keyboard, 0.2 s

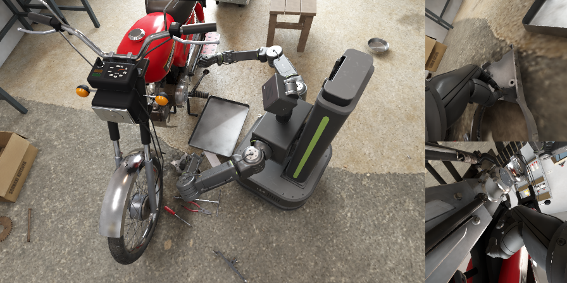R -182 1175 1197, -93 -22 29, -28 -7 -96, 14, tips 14 21 90, 14 58 92, 6 37 62, -9 34 55, -18 33 50. L -263 1512 630, 6 98 -17, 85 -14 -51, 0, tips 13 -36 102, 13 -52 105, 6 -37 55, -8 -34 49, -18 -34 44. Base. Camera 1551, -7 88 47, 100 7 0

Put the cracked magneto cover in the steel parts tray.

L> r1 ring 0 -1 -1 little 0 -1 -1
